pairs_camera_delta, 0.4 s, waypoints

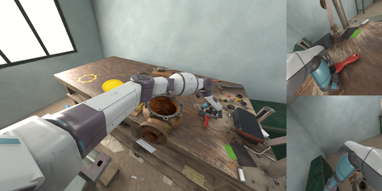R 727 -26 82, 65 7 75, 64 47 -60, 119, tips 21 -14 152, 30 130 154, 6 130 155. L 480 151 710, -1 79 62, -82 -36 45, 20, tips 24 -30 133, 25 -85 135, 9 -55 79. Base. Head 32 38. Camera 570, 0 -79 -61

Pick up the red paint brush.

R: position x=+0 y=+0 z=+0 thumb thumb_x=+0 thumb_y=+0 thumb_z=+0 index index_x=+0 index_y=+0 index_z=+0 middle middle_x=+0 middle_y=+0 middle_z=+0 | L: position x=+0 y=-8 z=-6 grip=-15 thumb thumb_x=+1 thumb_y=-5 thumb_z=-1 index index_x=+1 index_y=+6 index_z=-2 middle middle_x=+0 middle_y=+0 middle_z=+0 | base forward=+0 left=+0 turn_left=+0.0
